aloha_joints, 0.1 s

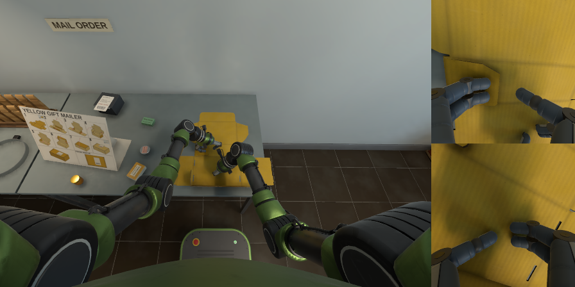R joints -16 3 80 36 -85 69, 470 -47 5, 20 1 -98, 49 -87 9, 18, tips 0 -17 128, 12 18 131, -12 18 131. L joints -9 22 53 52 -72 82, 583 31 16, 5 -17 -98, -1 -98 17, 36, tips 0 27 130, 12 -26 131, -12 -27 131. Torso joints 716. Base. Head 0 60. Camera 97 0 925, 50 0 -87, 0 -100 0
[-0.164, 0.388, 0.932, 0.911, -1.251, 1.439, 0.29, 0.000, 0.027, 0.130, 0.012, -0.026, 0.131, -0.012, -0.027, 0.131, -0.285, 0.058, 1.402, 0.628, -1.479, 1.201, 0.14, 0.000, -0.017, 0.128, 0.012, 0.018, 0.131, -0.012, 0.018, 0.131, 0.716, 0.000, 0.000, 0.000, -0.002, 1.048]

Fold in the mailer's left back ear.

[-0.163, 0.397, 0.915, 0.914, -1.247, 1.432, 0.29, 0.000, 0.027, 0.130, 0.012, -0.027, 0.131, -0.012, -0.026, 0.131, -0.287, 0.061, 1.376, 0.618, -1.457, 1.187, 0.22, 0.000, -0.027, 0.135, 0.012, 0.018, 0.131, -0.012, 0.018, 0.131, 0.715, 0.000, 0.000, 0.000, -0.002, 1.048]
